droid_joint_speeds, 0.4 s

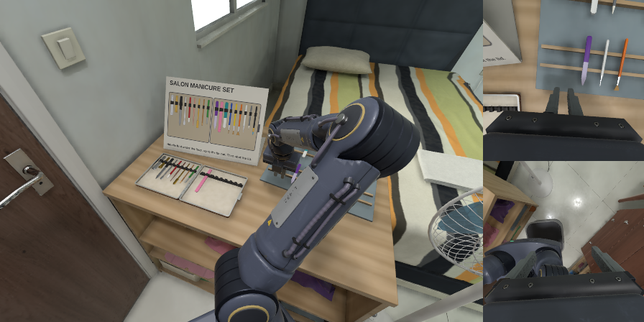R joints 24 -25 26 104 -9 98 -2, 241 -260 322, 0 0 -100, 0 -100 0, 110. L joints -15 39 -87 106 48 47 -47, 339 526 64, 15 14 -98, 66 -75 -1, 15. Torso joints 442. Base. Head 67 44. Camera 3 76 660, 28 66 -70, 92 -39 0

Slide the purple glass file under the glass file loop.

[0.00, 0.00, 0.00, 0.00, 0.00, 0.00, 0.00, 0.00, 0.02, 0.21, 0.14, -0.27, -0.03, 0.17, 0.31, 0.86, 0.000, 0.000, 0.000, 0.000, 0.00, 0.00]
